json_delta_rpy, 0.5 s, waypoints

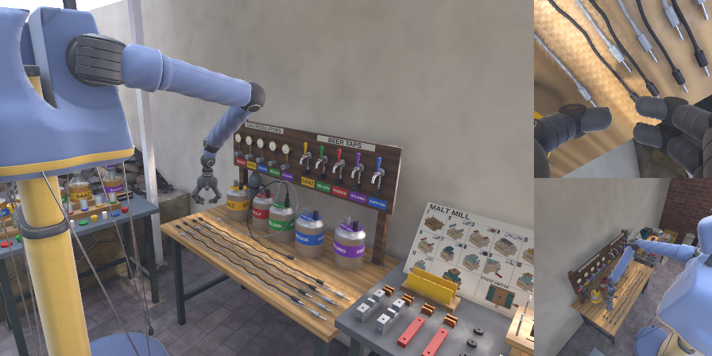R 633 184 136, 5 22 -97, -83 55 8, 22, tips 0 -23 158, 15 21 160, -15 22 160. Base. Camera -210 -1355 845, 61 73 -31, 77 -63 2

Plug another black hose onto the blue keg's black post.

{"arm": {"position": {"x": 0.3, "y": 57.0, "z": -47.3}, "rotation": {"roll": 0.3, "pitch": 1.2, "yaw": 36.4}, "thumb": {"thumb_x": 0.0, "thumb_y": 0.3, "thumb_z": -0.1}, "index": {"index_x": 0.0, "index_y": -0.1, "index_z": 0.1}, "middle": {"middle_x": 0.0, "middle_y": -0.1, "middle_z": 0.1}}, "base": {"forward": -0.1, "left": 0.0, "turn_left": 0.0}}
